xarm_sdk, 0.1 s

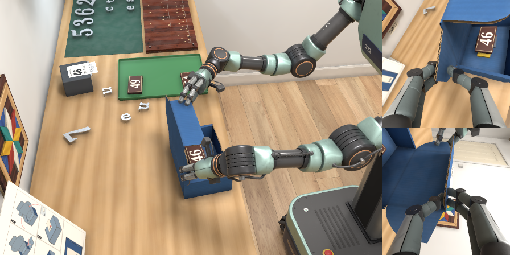R 720 -92 1041, 66 75 -7, -7 16 98, 0, tips 0 -8 145, 12 7 146, -12 6 146. L 762 149 984, 44 -55 -71, -90 -27 -34, 0, tips 0 9 144, 12 -6 146, -12 -6 146. Base. Camera 934 955 1957, -16 -70 -69, -98 22 0
right.set_servo_cartesian([719.7, -91.6, 1041.0, 94.1, 9.2, 139.6])
right.set_gripper_position(0)
right.move_thumb(0.0, -8.0, 145.1)
right.move_index(11.5, 7.4, 145.7)
right.move_middle(-11.5, 5.6, 146.0)
left.set_servo_cartesian([761.6, 149.3, 983.5, -154.3, -37.9, -89.7])
left.set_gripper_position(0)
left.move_thumb(0.0, 8.9, 144.4)
left.move_index(11.5, -6.2, 145.9)
left.move_middle(-11.5, -5.9, 145.9)
base.move(0.0, 0.0, 0.0)

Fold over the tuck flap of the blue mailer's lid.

right.set_servo_cartesian([723.9, -92.7, 1027.4, 90.5, 18.1, 137.5])
right.move_thumb(0.0, 11.5, 134.3)
right.move_index(11.5, -11.8, 136.9)
right.move_middle(-11.5, -7.5, 139.5)
left.set_servo_cartesian([761.6, 149.8, 983.8, -154.3, -37.8, -89.7])
left.move_thumb(0.0, -10.1, 133.6)
left.move_index(11.5, 8.2, 137.9)
left.move_middle(-11.5, 9.6, 138.1)
base.move(0.0, -0.1, 0.0)
